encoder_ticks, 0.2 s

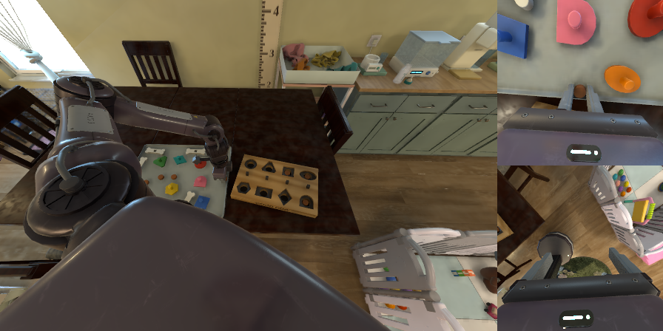R joints -15 131 8 107 -66 34 124, 431 -408 301, 0 0 -100, 0 -100 0, 110. L joints 85 74 -118 109 -58 -12 66, 365 353 19, 0 0 -100, 84 55 0, 23. Torso joints 884. Base. Head 35 55. Camera 114 41 669, 47 33 -82, 57 -82 0
1878,3542,2140,3269,1299,2438,3453,110,3013,2885,703,3291,1383,1915,2797,23,884,0,0,2048,2443,2674

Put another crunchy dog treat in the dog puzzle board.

1879,3541,2139,3270,1298,2437,3453,110,3036,2903,721,3317,1343,1921,2808,21,884,0,0,2048,2441,2674
